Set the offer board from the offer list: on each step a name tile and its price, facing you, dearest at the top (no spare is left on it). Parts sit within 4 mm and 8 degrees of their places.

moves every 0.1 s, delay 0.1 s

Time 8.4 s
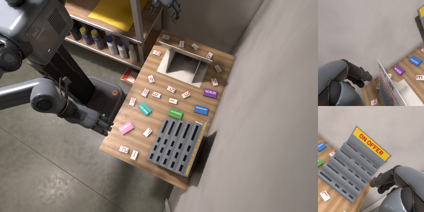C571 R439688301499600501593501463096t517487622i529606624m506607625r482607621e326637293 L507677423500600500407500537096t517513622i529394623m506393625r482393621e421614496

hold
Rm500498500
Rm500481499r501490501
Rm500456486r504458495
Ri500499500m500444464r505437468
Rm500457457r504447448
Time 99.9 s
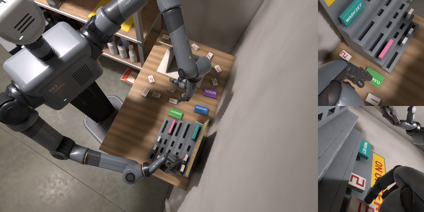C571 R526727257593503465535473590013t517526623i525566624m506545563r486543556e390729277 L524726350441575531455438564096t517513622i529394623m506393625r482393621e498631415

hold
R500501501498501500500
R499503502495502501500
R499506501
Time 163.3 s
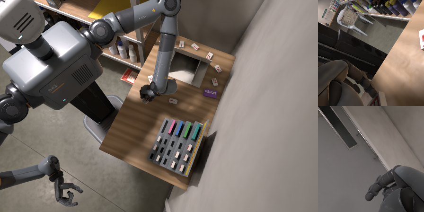C571 R403757222593521472474487404023t516519623i526574625m506544575r487540567e335675242 L485762350486595473585498447013t516474623i525433624m506455563r486457556e510656415

L504487451511516484500t501489497i499511497
L503488450511516484500t502491498i499509498
L502490451511515483500t502493499i499507499
L501491451510514481500t503491498i500509498
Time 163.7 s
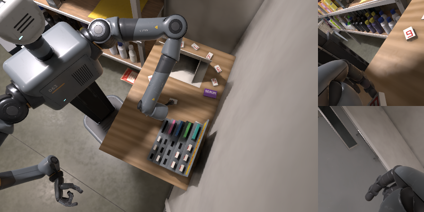C571 R403757222593522472474487404023t516519623i526574625m506544575r487540567e335675242 L488757329504600491567491427013t515473623i525433624m506455563r486457556e517658388

L501491452508513479500t502489498i499511497e487499429
L501491452507512478500t502487497i499513496e480496432
L502492453506512478500t503485496i499514495
L503493454505512478500t503484496i499516495
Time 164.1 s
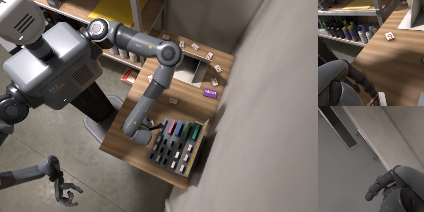C571 R403757222593522472474487404023t516519623i526574625m506544575r487540567e335675242 L489753309534594500548483414013t515473623i525433624m506455563r486457556e512658357

L506494455504513477500
L508494456503514477500
L510495458503515478500t504484496
L513497461502515479500
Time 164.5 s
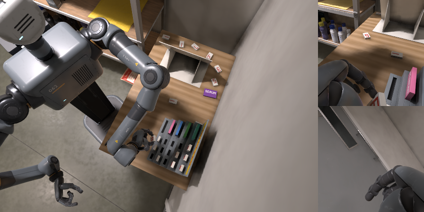C571 R403757222593522472474487404023t516519623i526574625m506544575r487540567e335675242 L493750289562578496523477406012t514473623i525434624m506455563r486457556e498661335

L516499465502516482500e469506475
L517499469502516484500
L518500474502516487500
L517502479501514490500
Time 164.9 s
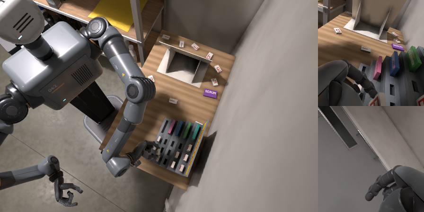C571 R403757222594521472474487404023t516519623i526574625m506544575r487540567e335675242 L500748274578560483496477403012t515473623i525434624m506455563r486457556e484664324

L516503483501512493500
L514503487502511495500
L512504491502509496500
L509505494501506498500t504486497i499513496
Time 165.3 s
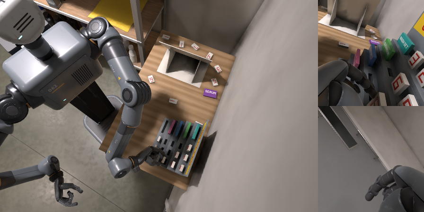C571 R403757222594521472474487404023t516519623i526574625m506544575r487540567e335675242 L506748266580552470477481405012t515473623i525434624m506455563r486457556e480667321

L505503497500503499500t504492498i499507498
Lt504494499i500506499
hold
hold
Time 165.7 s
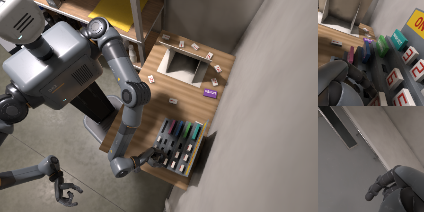C571 R403757222594521472474487404023t516519623i526574625m506544575r487540567e335675242 L508749264580551468473482405014t517474623i525433625m506455563r486457556e480668321

L500502502500500498500t501493499
L500504502501499497500
L500504502
L500503501
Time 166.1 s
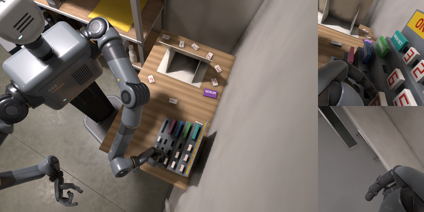C571 R403757222594521472474487404023t516519623i526574625m506544575r487540567e335675242 L508750265581549469473484405014t516474623i525433625m506455563r486457556e479669321

L500503501
L500504500
L500505500
L500505500
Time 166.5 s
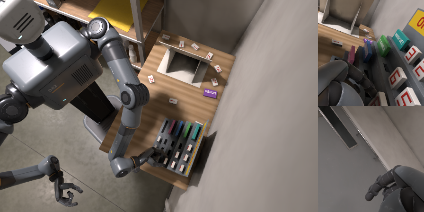C571 R403757222594521472474487404023t516519623i526574625m506544575r487540567e335675242 L508752265581549469473484405014t516474624i525433625m506455563r486457556e478671320

hold
Lt501493498
hold
hold
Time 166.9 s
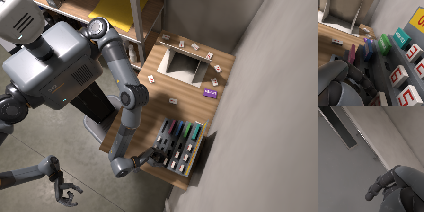C571 R403757222594521472474487404023t516519623i526574625m506544575r487540567e335675242 L508753265581549469473484405014t516474623i525433625m506455563r486457556e478672320

L500502501
L500504500
L500505500
L500504501t501495499i500505498
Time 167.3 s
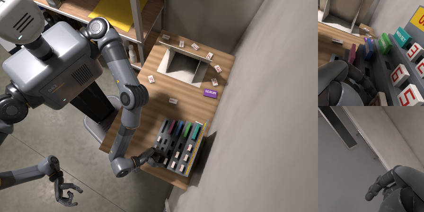C571 R403757222594521472474487404023t516519623i526574625m506544575r487540567e335675242 L508754265581549469473484405014t516474623i525433625m506455563r486457556e478673320

L500502501t500498500i500502500
Lt500501500i500499500
L500499500t500501500i500498500
L499497501t500502500i500498500
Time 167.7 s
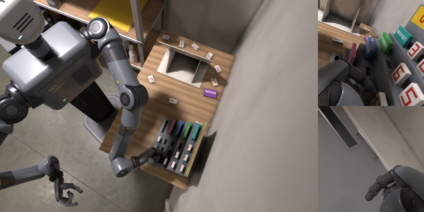C571 R403757222594521472474487404023t516519623i526574625m506544575r487540567e335675242 L508754265581549469473484405016t516476623i525432625m506455563r486457556e477674320

L495493503t500502500i500497500
L490490507500500499500t500504500i500495500m500500502r500501502
L487490517500502498500t501504500m500500506r500501505e506481501
L487491528500504498500t501502500i500498500m500502507r500501505
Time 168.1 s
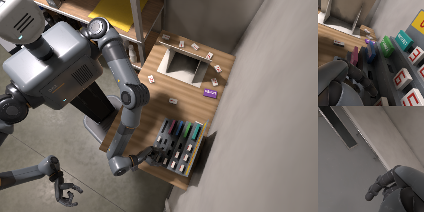C571 R403757222594521472474487404023t516519623i526574625m506544575r487540567e335675242 L505752267582548468473484405020t516478623i526428625m506455564r487458557e479671321

L490494540501504498500t501503500i500498500m500501508r500501505
L494497549502503500500r500501505
L499501556503501503500m500499504r500501505
L504503560504499507500i500499500
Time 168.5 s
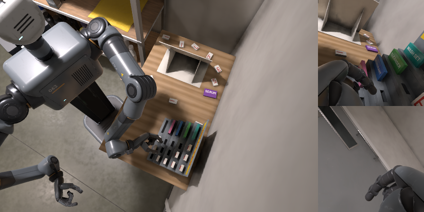C571 R403757222594521472474487404023t516519623i526574625m506544575r487540567e335675242 L501749285580548464466486407024t517481623i526426625m506457573r487460564e485661324

L508506560504497511500m500500502
L511508558504495515500
L513511557504494516500
L514513556504494516500e527486539
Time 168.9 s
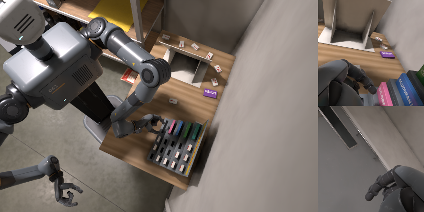C571 R403757222594521472474487404023t516519623i526574625m506544575r487540567e335675242 L504753310571563470473485405025t517482623i526425625m506456575r487460566e498654336

L515515554504494515500e526491543
L515516552503494514500e530508558
L515518550503495512500e529520567
L515518547504496509500e522522565
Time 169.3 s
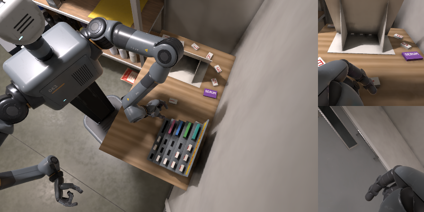C571 R403757222594521472474487404023t516519623i526574625m506544575r487540567e335675242 L510760333558579479484486402025t517482623i526425625m506456575r487460566e511652356

L514517541504497506500e512522553
L512517534503497505500e506520545
L510515527503498504500e503516536
Re500499500 L509514522503499502500e500514526
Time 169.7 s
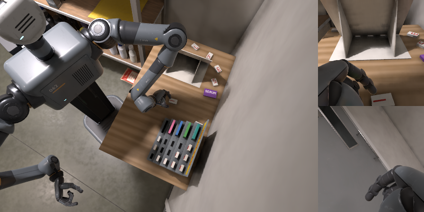C571 R403757222594521472474487404023t516519623i526574625m506544575r487540567e335675242 L516768351551585486490490401025t517482623i526425625m506456575r487460566e517661380

L508513516502499501500e500510513
Re499501501 L506512511e500507506
L503506504
L500502501
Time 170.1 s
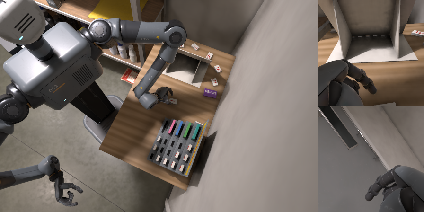C571 R403757222594521472474487404023t516519623i526574625m506544575r487540567e335675242 L519773357550586489491492401025t517482623i526425625m506456575r487460566e517666387

hold
hold
L502507499501500501500
L504514499
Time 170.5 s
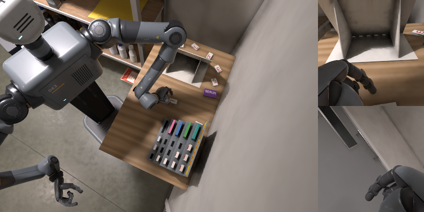C571 R403757222594521472474487404023t516519623i526574625m506544575r487540567e335675242 L519774357550586489491492401025t517482623i526425625m506456575r487460566e517666387

L504516499501500500500
L503514499
L503510499
L501506500t500498500i500502500
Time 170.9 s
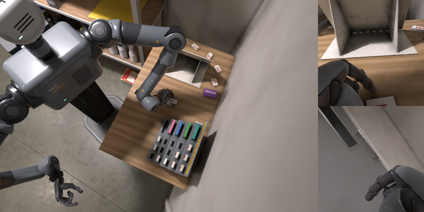C571 R403757222593522472474487404023t516519623i526574625m506544575r487540567e335675242 L521780356549586490491493401025t517482623i526425625m506456575r487460566e517670384

L500503500t500492500i499508500
L500501500t500498500i500504500
Lt500495499i499505499m500500499r500500499
Lt500488498i499511497m500500497r500500497
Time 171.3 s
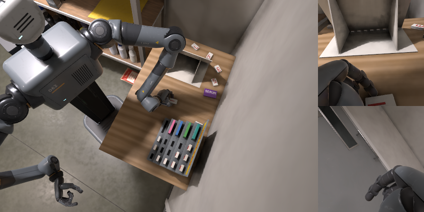C571 R403757222594521472474487404023t516519623i526574625m506544575r487540567e335675242 L521781356549586490491493401018t517478623i526430625m506456575r487460566e517671384

L500497500t501481496i499517495
L500492500m500500497r500500497
L500487500t503484496i499515496m500500497r500500497
L500485500m500500497r500500497
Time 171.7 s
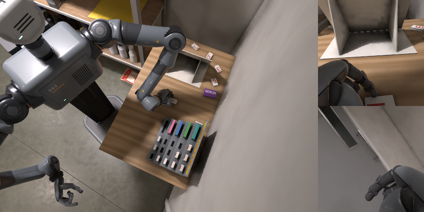C571 R403757222594521472474487404023t516519623i526574625m506544575r487540567e335675242 L521779356549586490491493401012t515473623i525433624m506456572r487460563e517670384

L500490500i499515495m500500497r500500497
L500496500i499516495m500500497r500500497
hold
Lt504484496m500500497r500499498
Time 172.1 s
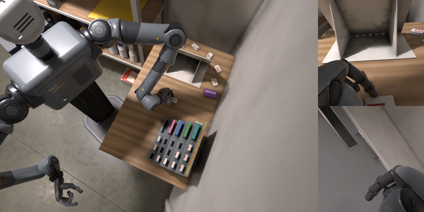C571 R403757222594521472474487404023t516519623i526574625m506544575r487540567e335675242 L521775356549586490491493401012t515473623i525434624m506456568r487460559e517667386

L500499500500499500500
L499495496497495499500
L498490492494490498500m500499498r500499499
L498488488492486496500
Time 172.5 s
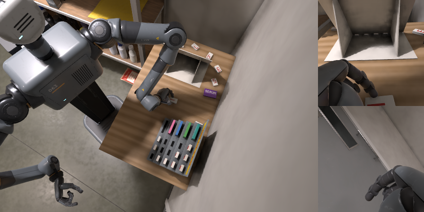C571 R403757222594521472474487404023t516519623i526574625m506544575r487540567e335675242 L520774355550586490496490401012t516473623i525434624m506456565r487459558e517667386

L497487485490483495500
L496486482488480493500
L495485480486478491500
L494485479485477489500
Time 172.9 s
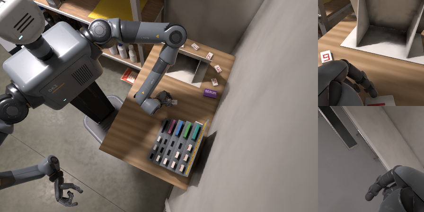C571 R403757222594521472474487404023t516519623i526574625m506544575r487540567e335675242 L519768348561579491521474406013t516473623i525434624m506455564r487458557e517666387

L493486479484478487500
L493488479483479486500
L493489480483480485500
L493490481482481484500e500503491
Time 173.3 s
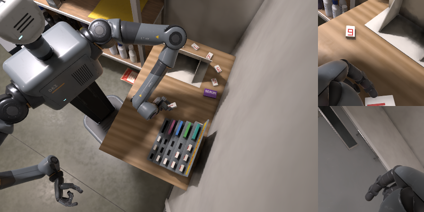C571 R403757222594521472474487404023t516519623i526574625m506544575r487540567e335675242 L517762339577564496540446426013t516473623i525434624m506455564r487458557e517667384

L492491482481482483500
L491492483480483483500
L490493484479485483500t505484496r500499499
L490495485477487483500
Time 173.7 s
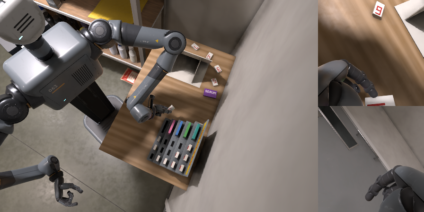C571 R403757222594521472474487404023t516519623i526574625m506544575r487540567e334675242 L514757332591542502539419456013t516473623i525434624m506455564r487458557e517670380

L489497485476488484500
L488498486475490485500
L487499486474492486500
L487500486472494488500
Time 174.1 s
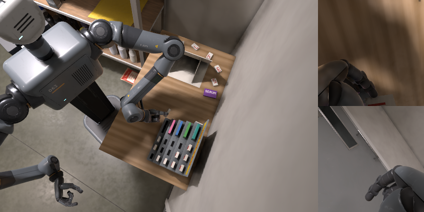C571 R403757222594521472474487404023t516519623i526574625m506544575r487540567e334675242 L509755325597522507522403494013t517474623i525434624m506455564r486457556e516676377

L487501486470496490500
L486501486470498494500e497513501
L486501486470499497500e497511502
L487501484469501500500e498509506
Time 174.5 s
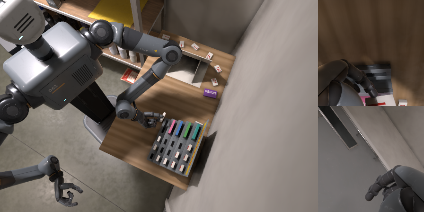C571 R403757222594521472474487404023t516519623i526574625m506544575r487540567e334675242 L504755319599512505509408538013t517474623i525434624m506455564r486457556e514683376

L489502484469502503500e498508509
L491500483470502506500
L494499483471502509500
L498497482472502512500
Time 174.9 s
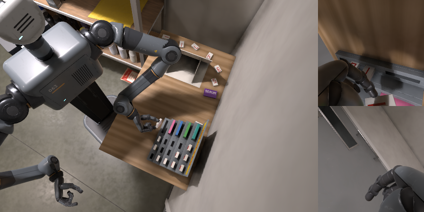C571 R403757222594521472474487404023t516519623i526574625m506544575r487540567e334675242 L499755311598519497515435574013t517474623i525434624m506455564r486457556e514687380

L501497482473503514500e502494521
L506496482474502515500e502492521
L509497482475502516500e501493521
L512497483477502516500e500493519
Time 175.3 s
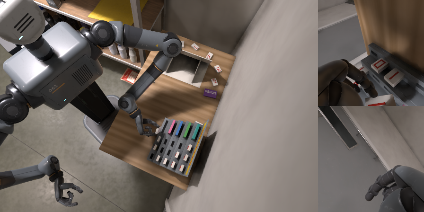C571 R403757222594521472474487404023t516519623i526574625m506544575r487540567e334675242 L499755303592535484527474593013t517474623i525434624m506455564r486457556e514685388

L514497484480502515500
L516499486483501513500
L517501487485501511500
L516504489488501509500
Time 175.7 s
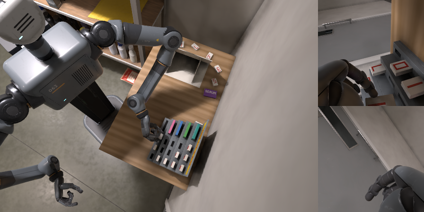C571 R403757222594521472474487404023t516519623i526574625m506544575r487540567e334675242 L505754296583547470530507595013t517474623i525434624m506455564r486457556e514684395

L514506491490500507500
L512507493493500505500
L509508495496500503500
hold
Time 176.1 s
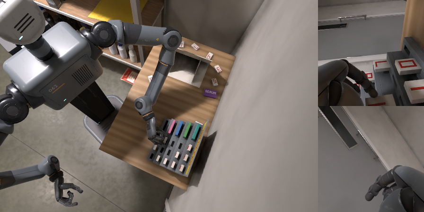C571 R403757222594521472474487404023t516519623i526574625m506544575r487540567e334675242 L510757292578550463530522593013t517474623i525434624m506455564r486457556e513685397

L501502500
L500500500
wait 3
L499501501501501498500e501498497
L499503501503502495500e501499496
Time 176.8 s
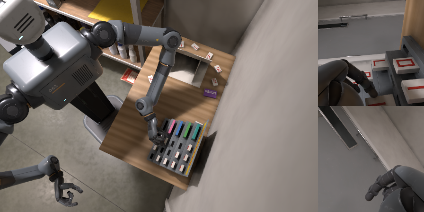C571 R403757222594521472474487404023t516519623i526574625m506544575r487540567e334675242 L511758292578550463529523593013t517474623i525434624m506455564r486457556e513686396

L499503501
hold
L500502501
L500503500t502483495i499515495
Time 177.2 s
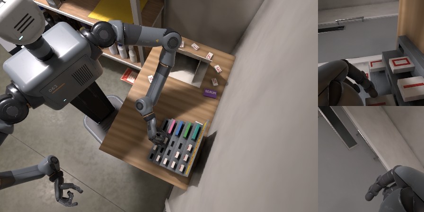C571 R403757222594521472474487404023t516519623i526574625m506544575r487540567e334675242 L510759292580548463532519593013t517474623i525434624m506455564r486457556e513686395

L500504500
L500504500
L500503500
hold
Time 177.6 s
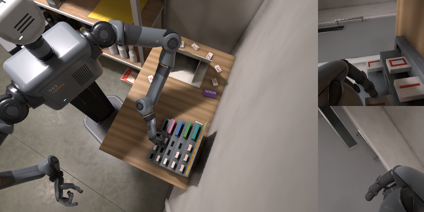C571 R403757222594521472474487404023t516519623i526574625m506544575r487540567e334675242 L510761292580548463532519593012t516473623i525433624m506455564r486457556e513687395

hold
hold
L500502500
L500505500
L500506500
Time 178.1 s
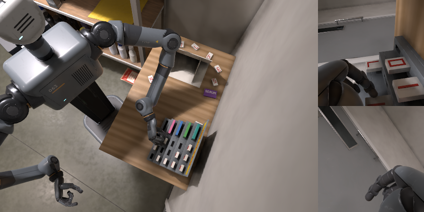C571 R403757222594521472474487404023t516519623i526574625m506544575r487540567e334675242 L510761292580548463532519593012t516473623i525433624m506455564r486457556e513687395

L500504500t503488497i499512497
Lt501496499i500504499
L500499501t500501500i500499500
Lt500501500i500499500
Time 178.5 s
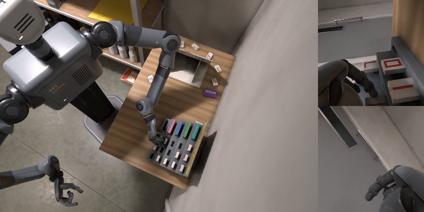C571 R403757222594521472474487404023t516519623i526574625m506544575r487540567e334675242 L510763292580548463532519593013t516473623i525433624m506455564r486457556e513688394

L500497501t500502500i500498500
L495493502t500502500i500498500
L492487504501501500500t500504500i500497500
L496480505504505501500m500500501r500500501e505477509
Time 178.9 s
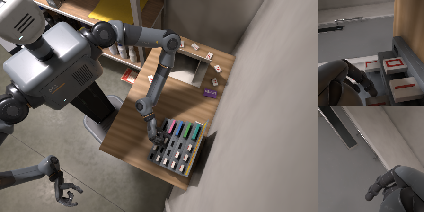C571 R403757222594521472474487404023t516519623i526574625m506544575r487540567e334675242 L510761292580548463532519593017t516476623i526430625m506455564r486457556e513688395

L505472505506508502500t500504500i500498500m500501505r500501505
L514466506509511503500t501504500i500497500m500500506
L520462509511513504500m500500506r500501505
L525458513512515505500i500498500m500500506r500501505
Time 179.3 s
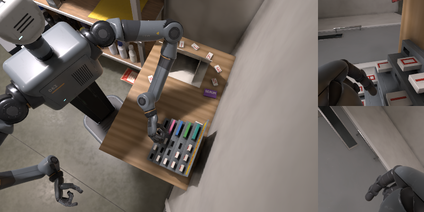C571 R403757222594521472474487404023t516519623i526574625m506544575r487540567e334675242 L511751294574553459541512590022t516480623i526427625m506456568r487458560e515674402

L527456517514516505500i500499500r500501505
L528457522515517505500m500500503r500501504
L527460527515516505500m500500502
L528463534516516505500
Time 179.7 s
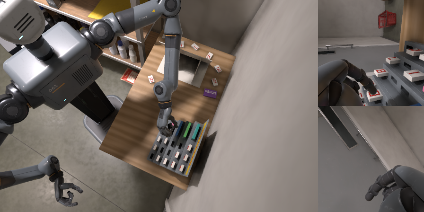C571 R403757222594521472474487404023t516519623i526574625m506544575r487540567e334675242 L521733301560566455561499579025t517482623i526425625m506456574r487459566e509656417

L525465538516516505500
L522467542515516505500
L520470544514515505500
L518473547514514505500
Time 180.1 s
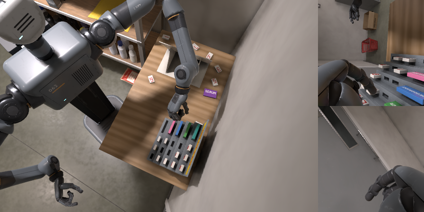C571 R403757222594521472474487404023t516519623i526574625m506544575r487540567e334675242 L531718317545579459578487561025t517482623i526425625m506456575r487459566e502648427

L516476550513513505500
L515478553513512505500
L514480555513512505500
L512483556512511505500
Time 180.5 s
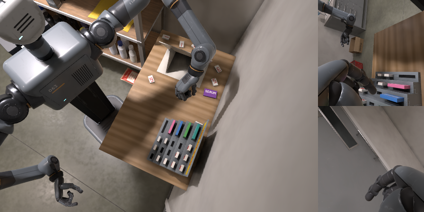C571 R403757222594521472474487404023t516519623i526574625m506544575r487540567e334675242 L537708338532589467589483542025t517482623i526425625m506456575r487459566e497644431

L511486557511510505500
L511488558511510505500
L510490558511510505500
L509495559511509505500
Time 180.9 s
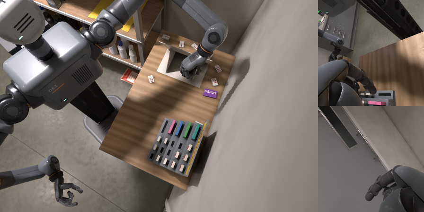C571 R403757222594521472474487404023t516519623i526574625m506544575r487540567e334675242 L541701363521595477596484524025t517482623i526425625m506456575r487459566e493642434

L508499560511508505500
L508504561510508505500
L507509560510507504500
L506515559510506504500
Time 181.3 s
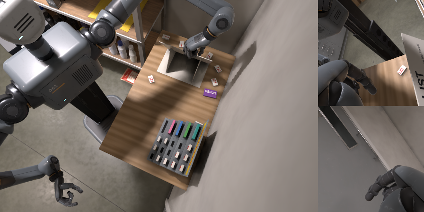C571 R403757222594521472474487404023t516519623i526574625m506544575r487540567e334675242 L544700389512598488599489510025t517482623i526425625m506456575r487459566e490640436

L504521558509505504500
L503528555508504503500
L501533552508503502500
L500539549507501502500
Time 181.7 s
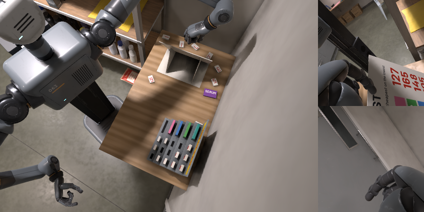C571 R403757222594521472474487404023t516519623i526574625m506544575r487540567e334675242 L545709413507600499600493501025t517482623i526425625m506456575r487459566e489640437

L499542546506500502500
L497546542506500502500
L496549538505499501500
L495551534505498501500
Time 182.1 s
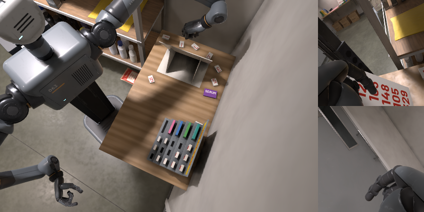C571 R403757222594521472474487404023t516519623i526574625m506544575r487540567e334675242 L545726434503600508600497499025t517482623i526425625m506456575r487459566e492644436

L494551531505498500500
L494550526503498500500
L494547522502498500500
L495542518502498500500e511524492
